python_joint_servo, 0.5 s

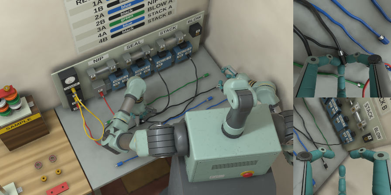R joints 1 23 -10 121 62 -62 62, 494 -135 190, 70 57 -43, 71 -59 38, 42, tips 0 -29 132, 25 15 132, -25 14 133. L joints 24 30 -33 89 93 -136 74, 399 276 15, -23 2 -97, -97 11 23, 10, tips 0 18 132, 8 -8 130, -6 -7 129. Torso joints 510. Base. Camera -505 324 1761, 51 -5 -86, -11 -99 -1
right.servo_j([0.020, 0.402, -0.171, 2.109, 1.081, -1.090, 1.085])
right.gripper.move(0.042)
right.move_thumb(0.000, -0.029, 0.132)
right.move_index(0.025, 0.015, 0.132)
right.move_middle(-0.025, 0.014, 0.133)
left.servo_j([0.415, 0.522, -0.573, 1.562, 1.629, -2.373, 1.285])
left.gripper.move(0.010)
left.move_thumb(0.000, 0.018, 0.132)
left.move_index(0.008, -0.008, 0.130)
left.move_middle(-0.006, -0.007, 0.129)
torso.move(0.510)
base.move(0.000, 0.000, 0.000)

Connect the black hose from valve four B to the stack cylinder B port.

right.servo_j([0.021, 0.402, -0.171, 2.109, 1.081, -1.090, 1.086])
right.move_middle(-0.025, 0.015, 0.132)
left.servo_j([0.444, 0.600, -0.628, 1.688, 1.797, -2.453, 1.452])
left.gripper.move(0.000)
left.move_thumb(0.000, 0.009, 0.128)
left.move_index(0.003, -0.002, 0.126)
left.move_middle(0.000, -0.001, 0.126)
